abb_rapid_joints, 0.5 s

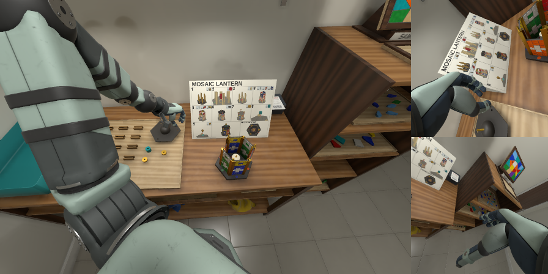R joints 169 53 58 123 79 -21 -25, 404 -252 422, 1 0 -100, 100 0 1, 81, tips 13 -10 103, 18 89 104, 3 90 105, -11 90 102. L joints 158 25 -36 126 -22 5 -45, 426 385 197, 2 1 -100, -100 9 -2, 19, tips 12 -24 104, 20 -55 105, 6 -55 105, -8 -34 55. Torso joints 738. Base. Head 33 53. Camera 115 41 684, 51 33 -80, 55 -84 0
T_ROB_R: MoveAbsJ [169.1,52.9,57.7,123.1,79.0,-21.1,-24.7], vmax, fine, tool0;
T_ROB_R: g_MoveTo 80.6;
T_ROB_R: Set_thumb [12.5,-10.3,103.3];
T_ROB_R: Set_index [17.8,89.0,104.3];
T_ROB_R: Set_middle [3.3,89.6,105.3];
T_ROB_R: Set_ring [-10.6,89.9,102.2];
T_ROB_L: MoveAbsJ [158.2,24.7,-35.7,125.6,-21.9,4.6,-45.5], vmax, fine, tool0;
T_ROB_L: g_MoveTo 18.6;
T_ROB_L: Set_thumb [12.4,-24.0,103.9];
T_ROB_L: Set_index [20.2,-55.3,105.2];
T_ROB_L: Set_middle [5.6,-55.0,105.3];
T_ROB_L: Set_ring [-8.1,-34.1,55.5];
Set_torso [738.4];
Set_base [0.0,0.0,0.0];
Set_head [33.1,52.7];

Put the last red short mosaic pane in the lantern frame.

T_ROB_R: MoveAbsJ [169.1,52.7,57.8,122.9,79.0,-21.3,-24.8], vmax, fine, tool0;
T_ROB_L: MoveAbsJ [153.4,29.7,-57.8,118.9,-38.1,2.5,-47.7], vmax, fine, tool0;
T_ROB_L: g_MoveTo 18.4;
T_ROB_L: Set_thumb [12.5,-24.1,103.9];
T_ROB_L: Set_index [20.2,-55.4,105.2];
T_ROB_L: Set_middle [5.6,-55.1,105.3];
T_ROB_L: Set_ring [-8.1,-34.1,55.6];
Set_torso [737.3];
Set_base [0.1,0.0,0.0];
